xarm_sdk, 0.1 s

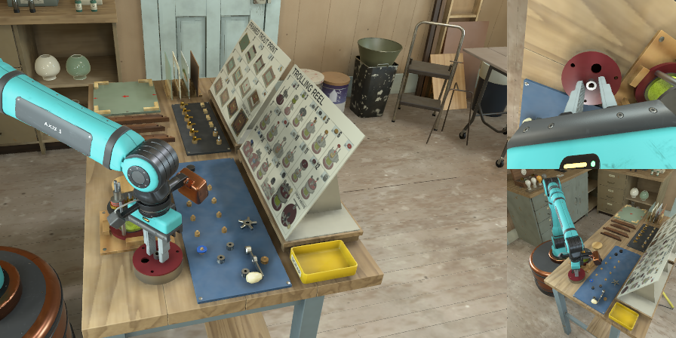R 420 -559 35, 0 0 -100, -31 95 0, 27. Camera 113 -1252 742, 53 65 -54, 80 -60 6
arm.set_servo_cartesian([420.2, -558.9, 35.4, -180.0, -0.2, -161.7])
arm.set_gripper_position(208)

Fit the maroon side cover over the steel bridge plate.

arm.set_servo_cartesian([420.0, -558.9, 35.8, -180.0, -0.2, -161.7])
arm.set_gripper_position(0)
